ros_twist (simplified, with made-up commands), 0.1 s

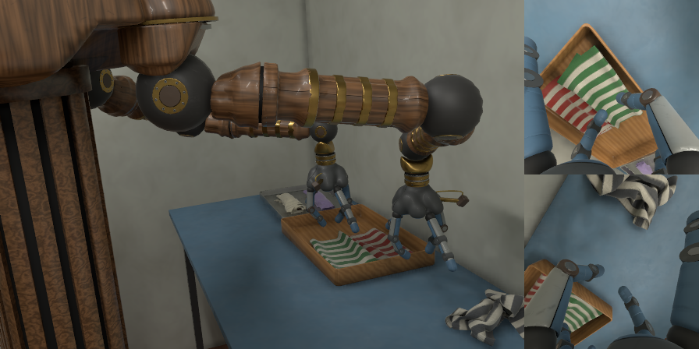R 738 -179 144, 2 0 -100, -95 32 -1, 44, tips 0 -32 178, 146 0 157, 0 32 178, -146 0 158. L 732 150 147, 3 0 -100, -97 22 -3, 30, tips 0 25 179, 146 0 158, 0 -25 179, -146 0 157. Base. Camera -284 -1030 725, 53 81 -26, 82 -57 -8

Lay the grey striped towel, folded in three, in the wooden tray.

right_twist: {linear: {x: -0.002, y: -0.167, z: -0.003}, angular: {x: 0.01, y: 0.04, z: -0.26}}
right_gripper: {position: 0.044}
right_thumb: {thumb_x: 0.000, thumb_y: 0.000, thumb_z: 0.000}
right_index: {index_x: 0.000, index_y: 0.000, index_z: 0.000}
right_middle: {middle_x: 0.000, middle_y: 0.000, middle_z: 0.000}
right_ring: {ring_x: 0.000, ring_y: 0.000, ring_z: 0.000}
left_twist: {linear: {x: 0.000, y: 0.000, z: 0.000}, angular: {x: 0.00, y: 0.00, z: 0.00}}
left_gripper: {position: 0.031}
left_thumb: {thumb_x: 0.000, thumb_y: 0.000, thumb_z: 0.000}
left_index: {index_x: 0.000, index_y: 0.000, index_z: 0.000}
left_middle: {middle_x: 0.000, middle_y: 0.000, middle_z: 0.000}
left_ring: {ring_x: 0.000, ring_y: 0.000, ring_z: 0.000}
cmd_vel: {linear: {x: 0.000, y: 0.000}, angular: {z: 0.00}}
